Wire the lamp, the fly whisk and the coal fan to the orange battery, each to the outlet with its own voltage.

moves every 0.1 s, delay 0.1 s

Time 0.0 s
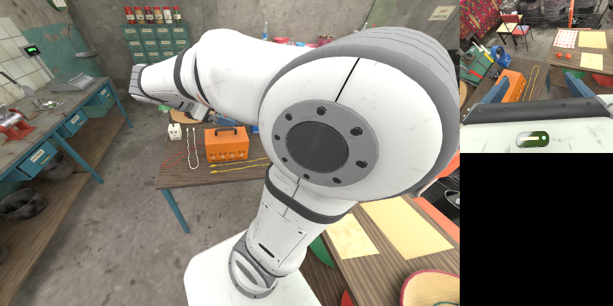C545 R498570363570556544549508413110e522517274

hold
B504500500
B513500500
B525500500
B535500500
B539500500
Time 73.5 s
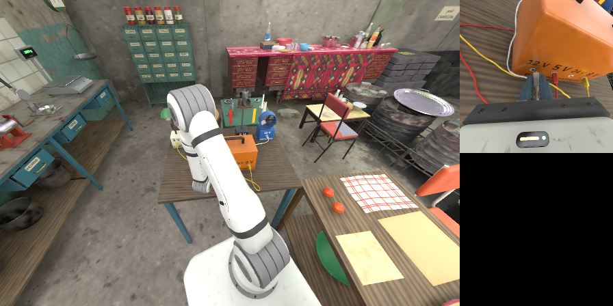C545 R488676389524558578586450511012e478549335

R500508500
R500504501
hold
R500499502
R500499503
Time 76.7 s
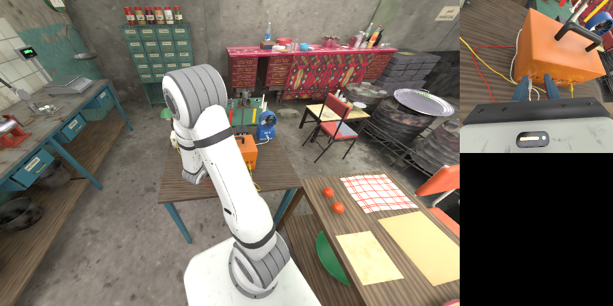C545 R482654387525558577586449510035e486534319

R504449497
R506450498500500500511
R507450498
R507450497500499500508
R507451497
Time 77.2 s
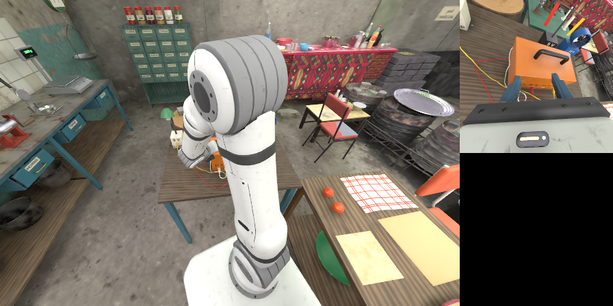C545 R485628385525559577586450510064e504521297

R507457498501500500508
R506465498
R504476499500499499504
R502486499
R501494500500500500500
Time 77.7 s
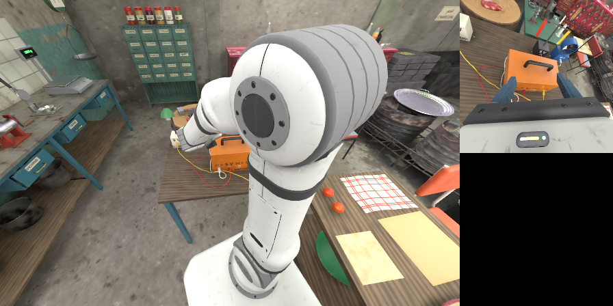C545 R488609384524558578586450511079e516517281

hold
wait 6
R500499500
hold
hold
hold
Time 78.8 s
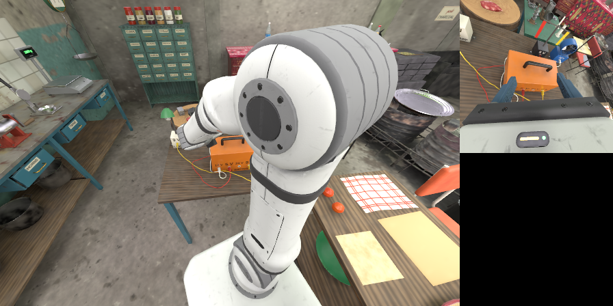C545 R488608384524558578586450511079e517517280

hold
hold
hold
hold
hold
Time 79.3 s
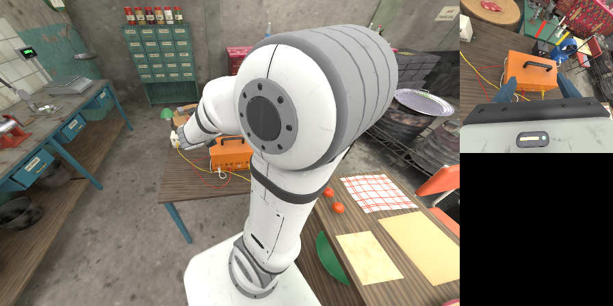C545 R488608384524558578586450511079e517517280

done
